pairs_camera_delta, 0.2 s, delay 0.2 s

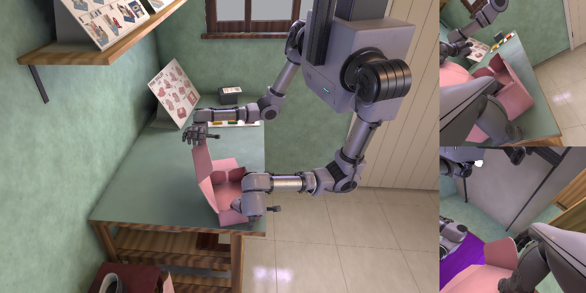R -81 10 1082, -3 77 -64, -3 -64 -77, 62, tips 15 8 124, 24 85 125, 5 85 125, -14 85 121, -36 86 110. L 103 268 1059, 3 80 59, 18 58 -79, 44, tips 15 -17 124, 23 -76 125, 5 -76 125, -13 -77 122, -34 -77 109. Base. Camera 1653, -4 -81 -58

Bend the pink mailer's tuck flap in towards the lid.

R: position x=-24 y=+13 z=+4 rotation rx=+1.9 ry=+7.1 rz=-7.1 grip=+1 thumb thumb_x=-2 thumb_y=-1 thumb_z=+0 index index_x=+0 index_y=+0 index_z=+0 middle middle_x=+0 middle_y=+0 middle_z=+0 ring ring_x=+0 ring_y=+0 ring_z=+0 little little_x=+0 little_y=-1 little_z=+0 | L: position x=+4 y=+12 z=+4 rotation rx=-2.0 ry=+0.3 rz=-0.5 grip=-1 thumb thumb_x=+0 thumb_y=+0 thumb_z=+0 index index_x=+0 index_y=+3 index_z=+1 middle middle_x=+0 middle_y=+1 middle_z=+1 ring ring_x=+0 ring_y=+0 ring_z=+0 little little_x=+0 little_y=+0 little_z=+0 | base forward=+0 left=+0 turn_left=+0.0
